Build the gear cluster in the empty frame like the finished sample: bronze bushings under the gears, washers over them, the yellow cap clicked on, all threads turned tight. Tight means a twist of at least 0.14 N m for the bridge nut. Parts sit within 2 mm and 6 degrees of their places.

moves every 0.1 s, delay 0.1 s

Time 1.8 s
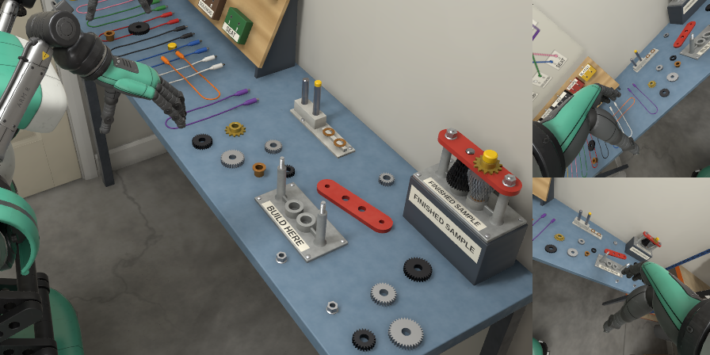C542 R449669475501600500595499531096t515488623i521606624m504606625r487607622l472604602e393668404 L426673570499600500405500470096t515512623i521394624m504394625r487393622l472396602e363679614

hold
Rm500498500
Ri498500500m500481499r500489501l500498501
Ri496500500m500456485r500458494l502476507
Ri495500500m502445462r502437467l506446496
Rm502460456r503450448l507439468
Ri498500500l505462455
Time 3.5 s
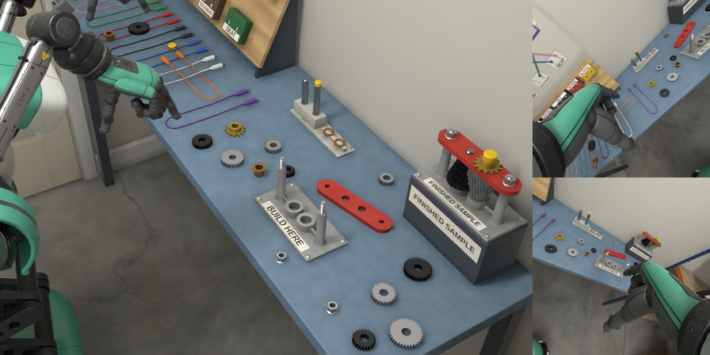C542 R449669475501600500595499531072t515488623i515605624m506544574r490541566l479539560e393668404 L426673570499600500405500470073t515512623i516395624m505452591r489457590l477451597e363679614

Lm500501494l500500486
Li500501500m500500495r500500495l500499494
R506501506t500506501i500495501 L497500508t500494501i500506501
R515503516t500511501i500489501 L493501521t500489501i500511501
R525509528500498500500t500512501i500488501 L488505536500499500500t500488501i500514498
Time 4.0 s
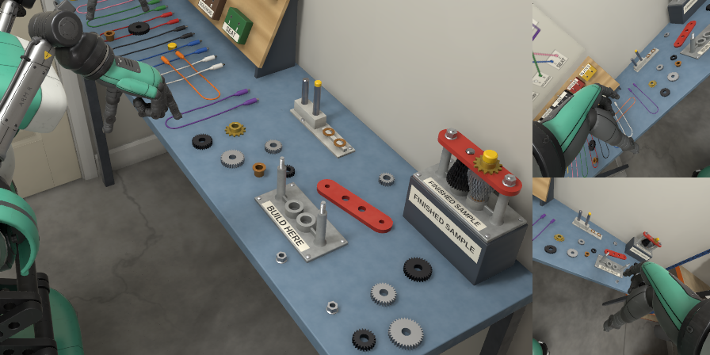C542 R451669476501600500595499531066t515491624i515602625m506544574r490541566l479539560e393667404 L425673572499600500405500470066t515509624i516399625m506456574r490460567l478461560e363679615

R532515536500497500500t500511499i500487495 L485509548t500489499i500514492
R536521538500496500500t500511494i500487487e527494522 L483512552500498500500t500489493i500514484
R536525537500496499500t500512485i500487483e531499521 L483514553500497500500t500488485i501511485e476530519
R534529536501495499500t501510484i501490488e534505519 L483517551501497500500t501490484i501508491
R533532535501495499500t501508489i501497495e535509518 L483520551501497500500t501491489
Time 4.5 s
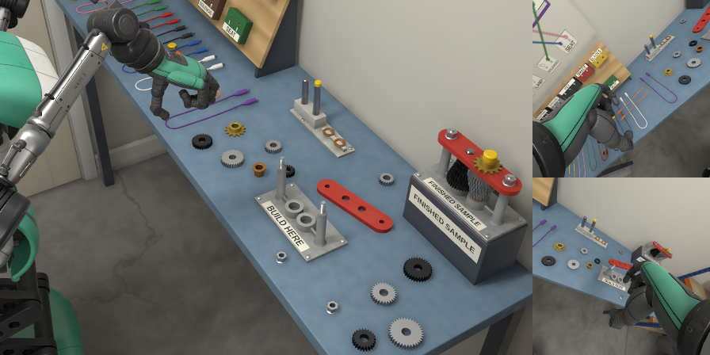C542 R467678494501600499593500536034t516512614i516578610m506544574r490541566l479539560e404663415 L418678596500600500406500467033t516488614i516423608m506456574r490460566l479461560e352690624

R532535535501495499500t500505495i500497499e536513518 L483521551500497499500t500495495
R531536533501495499500i500498500e533513518 L483522550500497499500t500497498i500501500
R530538532501495499500t500502499i500499500e533516518 L483524549501497500500i500501500
R529540530501495499500t500504499i500497499m500500499r500500499l500500499e530516518 L484525548501497500500t500496499i500504499m500500499r500499498l500499498
R527543528501495499500t500501500i500499500m501500500r500499500e530521517 L484527547501496500500t500499500i500501500m500501500r500499500l500500499
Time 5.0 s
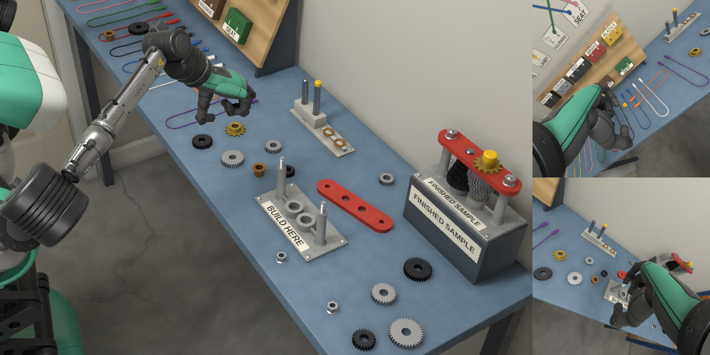C542 R483696511501600500590499544025t516519606i516574608m506544574r490541566l479539560e421669425 L409690622501600500407501462025t516481606i517426607m506456574r490460566l478461560e337705629

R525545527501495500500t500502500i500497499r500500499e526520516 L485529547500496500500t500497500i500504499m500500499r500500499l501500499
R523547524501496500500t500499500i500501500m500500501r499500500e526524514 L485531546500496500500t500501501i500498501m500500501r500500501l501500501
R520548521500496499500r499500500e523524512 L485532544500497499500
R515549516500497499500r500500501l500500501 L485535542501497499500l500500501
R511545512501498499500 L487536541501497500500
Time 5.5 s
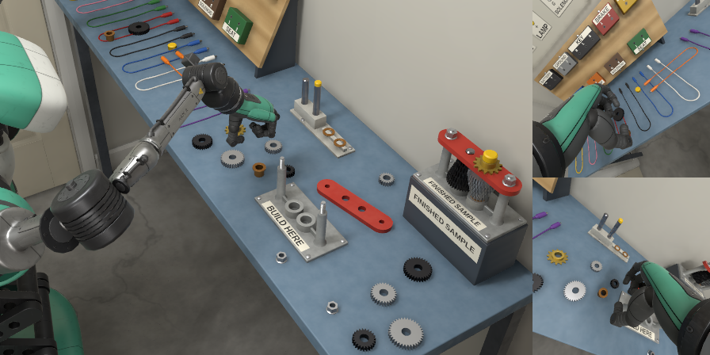C542 R495720523501600500586499551024t516520606i517574607m506544574r490540566l479539559e435680434 L402706645501600500410501457023t516480607i517427608m506456574r490460566l479461559e323717628

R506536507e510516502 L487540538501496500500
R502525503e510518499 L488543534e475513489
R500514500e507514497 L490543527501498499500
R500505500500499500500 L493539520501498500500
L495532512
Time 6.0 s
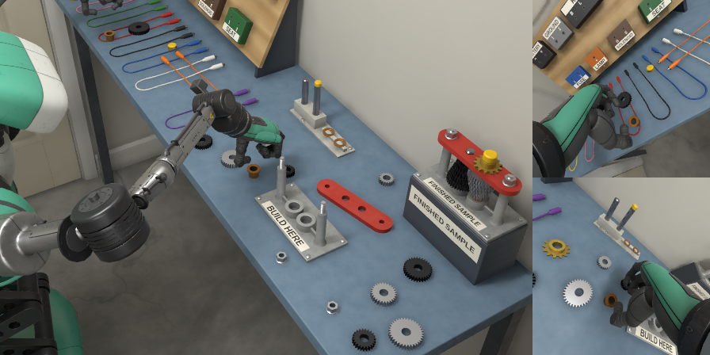C542 R498734526502600501585498552024t516520606i517574607m506544575r490540567l478539560e440688435 L396727662502600501412502452024t516480607i517426608m506456574r490460566l479461560e311725623

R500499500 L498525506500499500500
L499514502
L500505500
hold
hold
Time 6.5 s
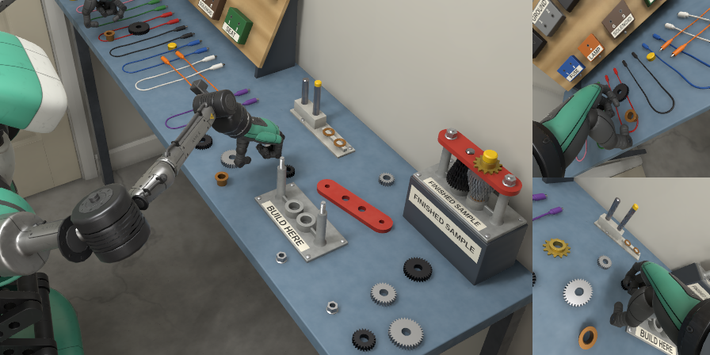C542 R498734526501600501585498553024t516520606i517574607m506544575r490540567l478539560e440688435 L395736664501600501413502451024t516480607i517426608m506456574r490460566l479461560e306727620

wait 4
R498489497500501500500 L504495492500502500500
R495478493500503500500 L509492483500504500500
R489471483500507500500 L514493475500506500500
R483473473500510500500 L515498472500507500500e505500504
R478484464500513500500 L513503476500506500500e503502502
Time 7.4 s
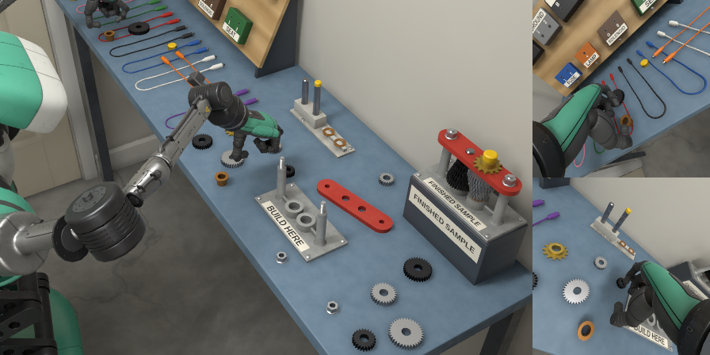C542 R496729524501600501586498550024t516520606i517574607m506544575r490540567l478539560e438685432 L398734660502600501411502454024t516480607i517426608m506456574r490460566l479461560e308726621

R477498462500514500500 L510506483500504500500
R480515469500512500500 L505505491
R486525478499508500500
R492528488499504501500
R496522495499502501500
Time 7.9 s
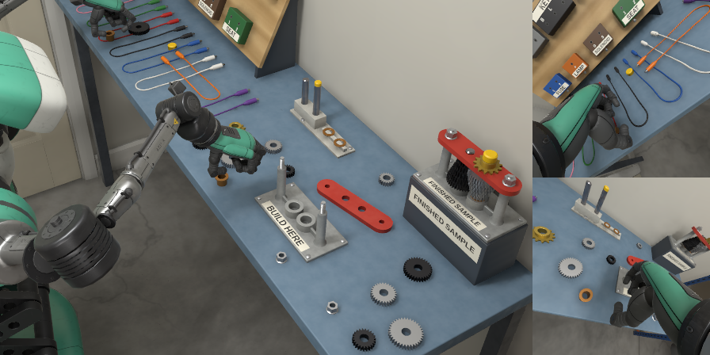C542 R486728507502600501595497530024t516520606i517574607m506544575r490540567l479539560e431684419 L403735651501600501408502461024t516480607i517426608m506456574r490460566l479461560e308726621

R499513499e503506498
hold
hold
hold
hold
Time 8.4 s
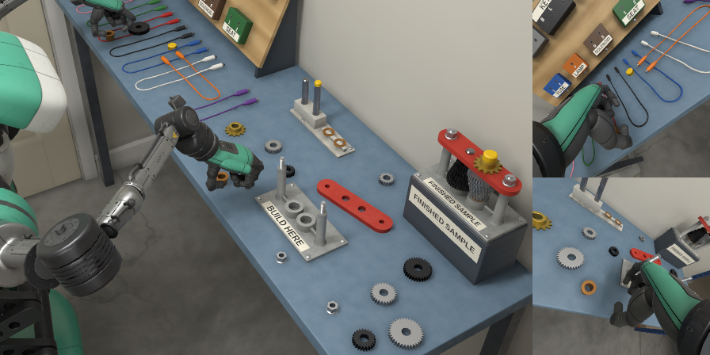C542 R485735506502600500596498529024t516520606i517574607m506544575r490540567l479539560e432687417 L403735651501600501408502461024t516480607i517426608m506456574r490460566l479461560e308726621

B499504500
B497514500
B494527500
L498501503499501499500 B492536500
B493534500
R499499500 B495523500
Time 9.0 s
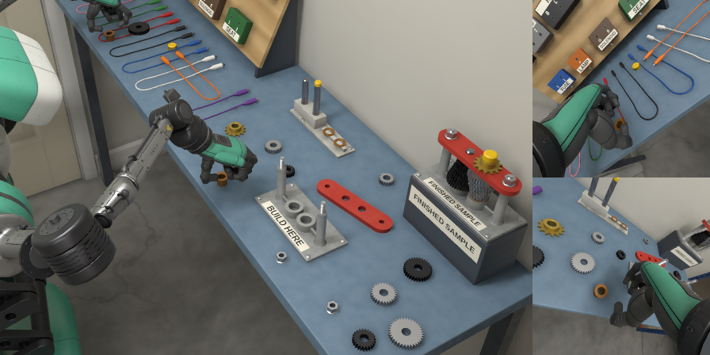C542 R481735514501600501596498529024t516520606i517574607m506544575r490540567l479539560e427687425 L398735659502600501408502462024t516480607i517426608m506456574r490460566l479461560e304726629

hold
hold
R501500497501500500500
hold
hold
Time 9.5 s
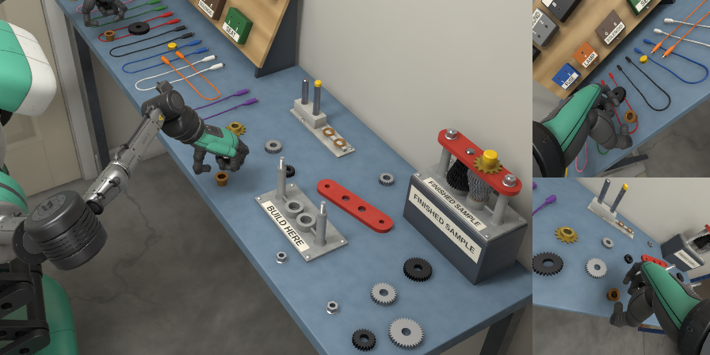C542 R478735518502600501596498529024t516520606i517574607m506544575r490540567l479539560e424687430 L396735664502600501408502462024t516480607i517426608m506456574r490460566l479461560e301726634

hold
hold
hold
hold
R500500499
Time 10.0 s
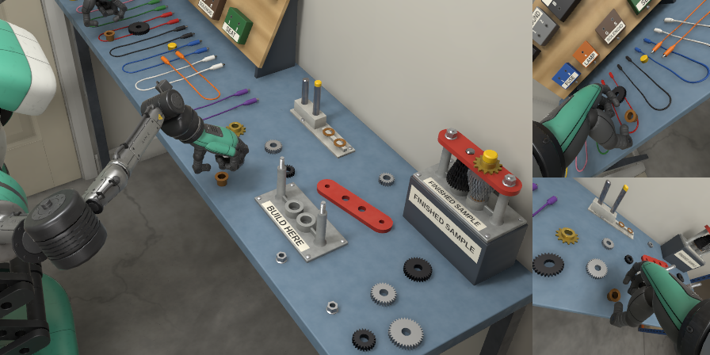C542 R478735519502600501596498529024t516520606i517574607m506544575r490540567l479539560e424687430 L395735664502600500408502462024t516480607i517426608m506456574r490460566l479461560e301726634

hold
hold
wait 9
R500507501
R500515502
R499518502
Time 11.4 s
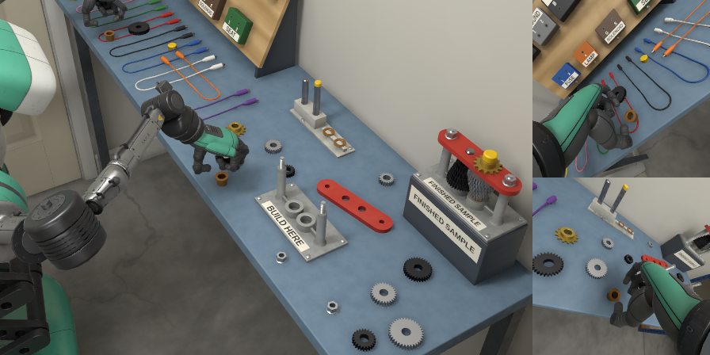C542 R478735519502600501596498529024t516520606i517574607m506544575r490540567l479539560e424687430 L395735664502600500408502462024t516480607i517426608m506456574r490460566l479461560e301726634

R499514501
R500507500
hold
hold
hold
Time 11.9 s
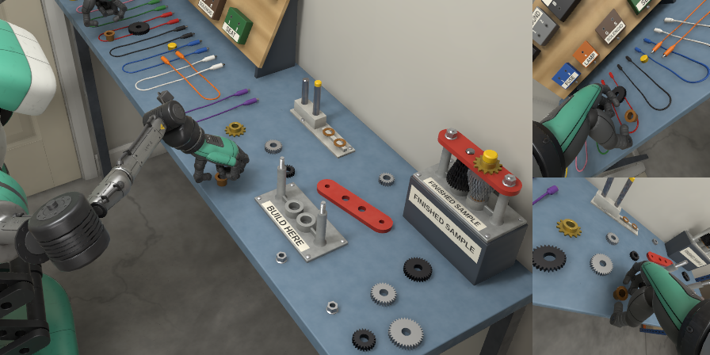C542 R478741519502600501596498529024t516520606i517574607m506544575r490540567l479539560e425688430 L395735664502600500408502462024t516480607i517426608m506456574r490460566l479461560e301726634

Rt501505500i501495500
Rt501510500i501489500
Rt500502500i500499500m500500499r500500499l500500499
Rt500502499i500498499m500500497r500500497l500500498
Rt500499500i500496500m501500500r500500499l501500500
Rt501502500i501496500m500500501r500500501
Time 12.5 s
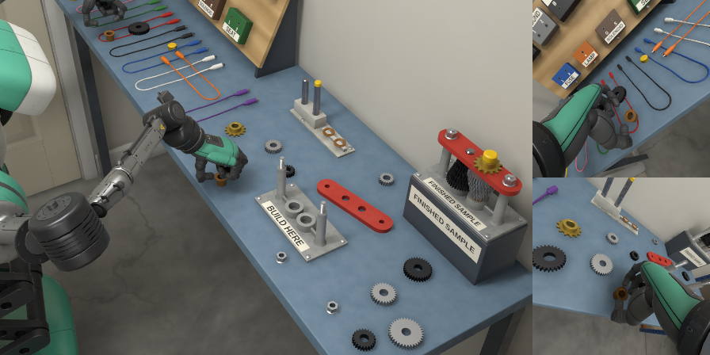C542 R478741519502600501596498529016t517525606i517568607m506544573r490540565l478539559e425688430 L395735664502600500408502462024t516480607i517426608m506456574r490460566l479461560e301726634

Rt501503501i501496501
Rt500501500i500500501
Rt500502499i500497499m500500499r500500499l500500499
Rt500503499i500496498m500500497r500500497l500500498
Rt500503499l500500497
Rt500504499i501494498m500500497r500500497
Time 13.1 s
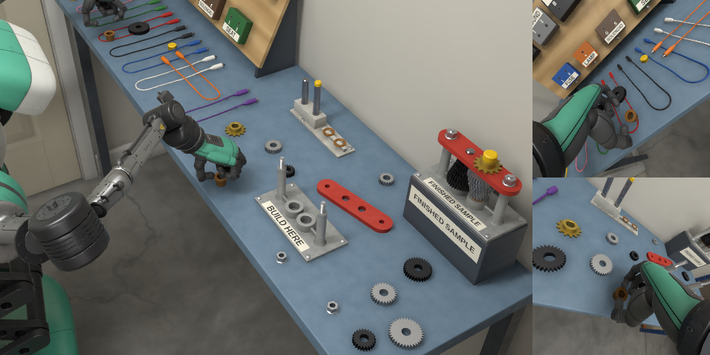C542 R478741519502600501596498529013t517526606i518565608m506544574r490540566l479539559e425688430 L395735664502600500408502462024t516480607i517426608m506456574r490460566l479461560e301726634

Rt500505498i501493497m500500497r500500497l501500497
Rm500500497r500500497
hold
R500498500m500500497r500500497l500501498
R502487499
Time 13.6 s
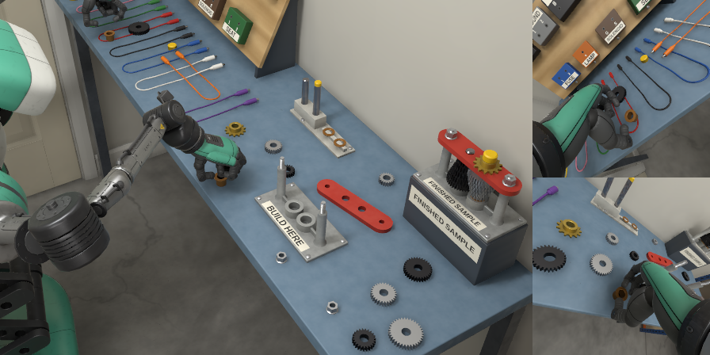C542 R478741519502600501596498529013t517527607i517565608m506544568r490540561l479539555e425688430 L395735664502600500408502462024t516480607i517426608m506456574r490460566l479461560e301726634

R505473497m500500497r500501497l500501498
R512459492500501499500
R519453487499502500500m500501497l500501498
R527453483499502500500e498494503
R532457480499503500500r499501499
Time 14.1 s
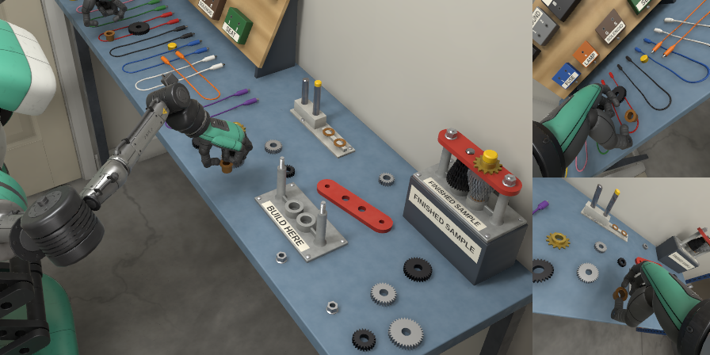C542 R482727516502600500596498527013t517527607i517565608m506544564r490541557l479541552e423685431 L395735664502600500408502462024t516480607i517426608m506456574r490460566l479461560e301726634

R536463477499503499500
R539467475499503499500
R542477473499504499500r500502499l500501500
R544489472498504499500
R540512475498504499500
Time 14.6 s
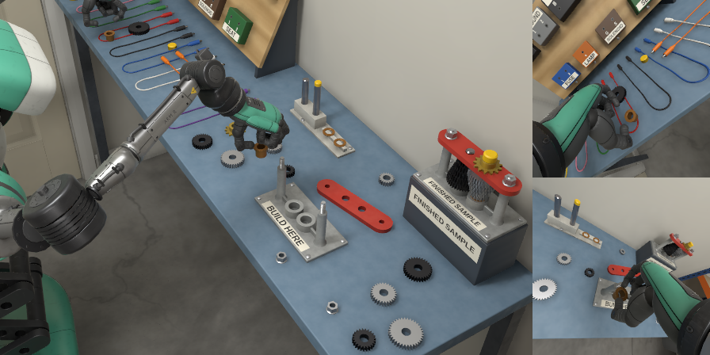C542 R501709505502600499597498522013t517527607i517565608m506545563r490542556l478541551e424683435 L395735664502600500408502462024t516480607i517426608m506456574r490460566l479461560e301726634

R533530479499503499500
R521541486
R511539492500501499500
R503531497
R500520499
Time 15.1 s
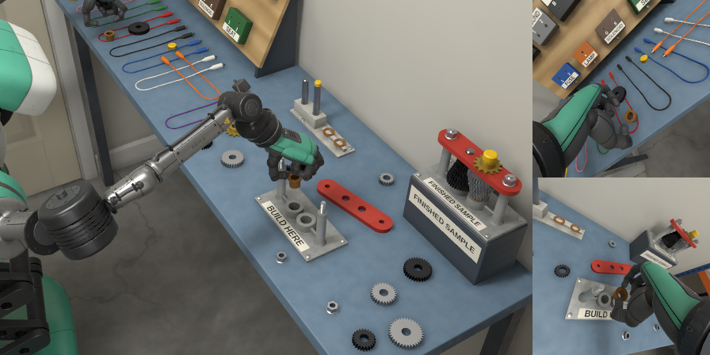C542 R515720496502600497598498519013t517527607i517565608m506545563r490543556l478542551e428688435 L395735664502600500408502462024t516480607i517426608m506456574r490460566l479461560e301726634

R500509500
R500503500
hold
hold
hold
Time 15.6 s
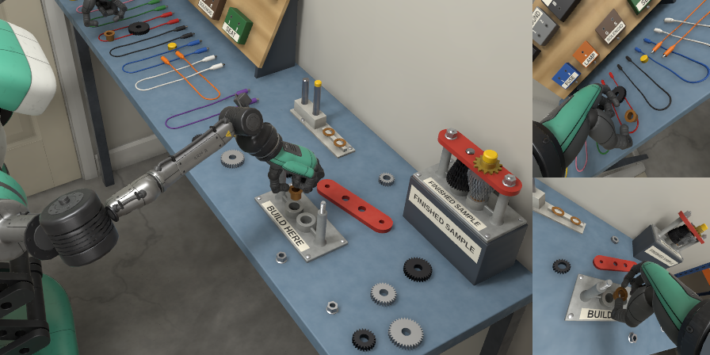C542 R516728495503600497598498518013t517527607i517565608m506545563r490543556l478542551e428690434 L395735664502600500408502462024t516480607i517426608m506456574r490460566l479461560e301726634

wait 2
R499501500500500501500
R499503500501500503500
R500505500502500505500
R501505500503500506500
R500505500503500506500
R500505500503500506500
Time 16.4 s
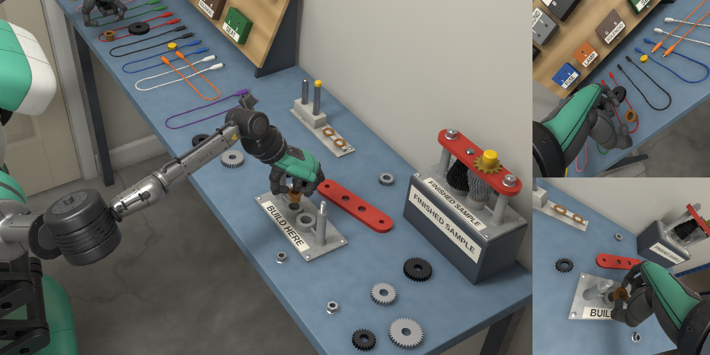C542 R516730496496600500598504518013t517527607i517565608m506545563r490543556l478542551e429691435 L395735664502600500408502462024t516480607i517426608m506456574r490460566l479461560e301726634

R500506500502501506500
R500506500502501505500
R500505501501500503500
R500505500
R500505500
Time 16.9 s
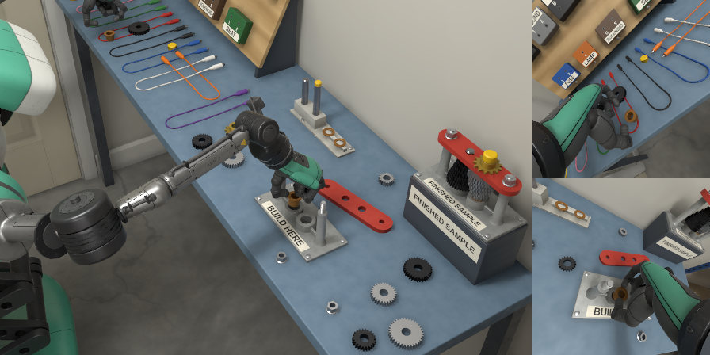C542 R515733496488599503598511518013t517527607i517565608m506545563r490543556l478542551e431692437 L395735664502600500408502462024t516480607i517426608m506456574r490460566l479461560e301726634

R499504499
R500503499
hold
R501501500
hold
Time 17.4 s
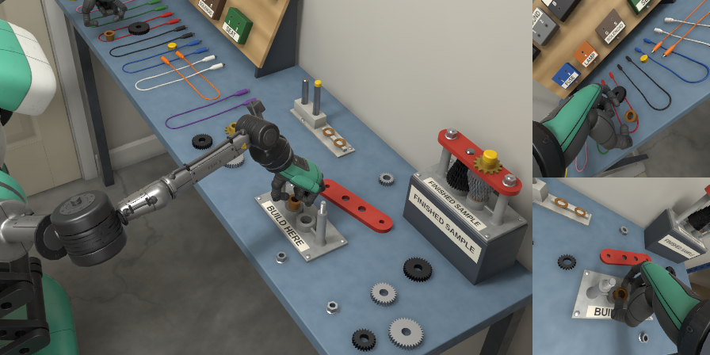C542 R515735496488599503598511518013t517527607i517565608m506545563r490543556l478542551e431693437 L395735664502600500408502462024t516480607i517426608m506456574r490460566l479461560e301726634

R501501501
R500501500501500498500
R499502500501500496500e498504492
R498502499501500495500e497505489
R498503499501500496500
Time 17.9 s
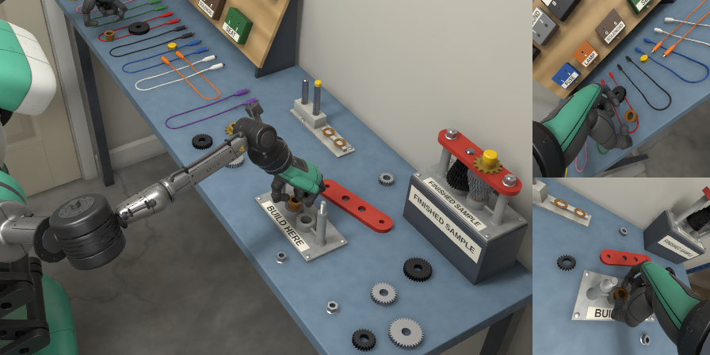C542 R516736496491600504598508518013t517527607i517565608m506545563r490543556l478542551e431693435 L395735664502600500408502462024t516480607i517426608m506456574r490460566l479461560e301726634

R498503500501500496500
R498504500
R499504500t499505497
R499503500
R499502500
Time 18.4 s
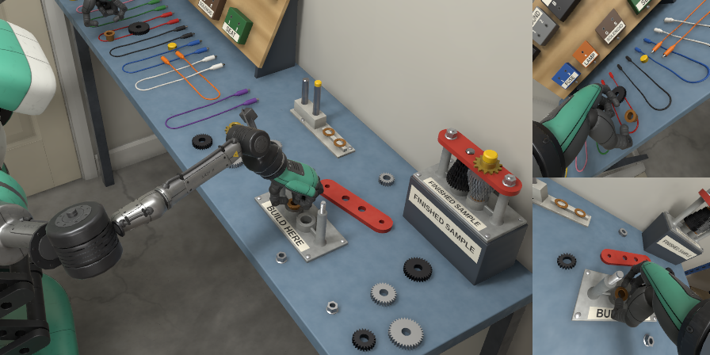C542 R515738496496600505598503518013t517527607i517565608m506545563r490543556l478542551e430695432 L395735664502600500408502462024t516480607i517426608m506456574r490460566l479461560e301726634

hold
hold
Rt499504498 L502500497
R499498499t500502499i501497499 L503500494500501500500
R500486499t500499500i500501500 L503500495
R500475500500500499500
